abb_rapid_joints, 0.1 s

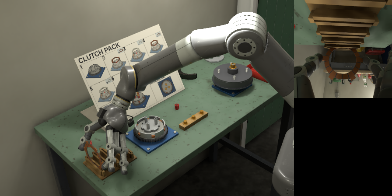R joints -29 35 -20 91 52 58 156, 700 324 68, 24 64 -73, -93 36 1, 108, tips 0 -67 176, 30 119 162, 0 64 178, -30 120 161. Torso joints 622. Base. Camera 56 1055 897, 42 -72 -55, -88 -46 -7
MoveAbsJ [-28.6,34.8,-19.8,91.2,52.1,58.4,156.3], vmax, fine, tool0;
g_MoveTo 107.9;
Set_thumb [0.0,-67.4,175.9];
Set_index [30.3,119.4,161.7];
Set_middle [0.0,63.7,177.8];
Set_ring [-30.3,120.2,160.9];
Set_torso [622.4];
Set_base [0.0,0.0,0.0];

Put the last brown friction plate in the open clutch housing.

MoveAbsJ [-29.1,33.7,-20.5,90.2,50.1,59.7,158.1], vmax, fine, tool0;
g_MoveTo 92.7;
Set_thumb [0.0,-64.9,176.0];
Set_index [30.3,117.4,163.7];
Set_middle [0.0,60.2,177.9];
Set_ring [-30.3,116.2,163.9];
Set_base [-0.2,0.0,0.0];
